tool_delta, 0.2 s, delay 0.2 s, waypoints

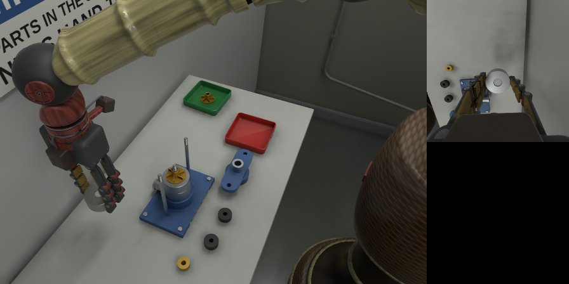R -223 542 370, 0 100 0, -91 0 42, 58. Camera 670, 0 73 68, 100 0 0

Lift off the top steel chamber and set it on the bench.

R500500585500500500494
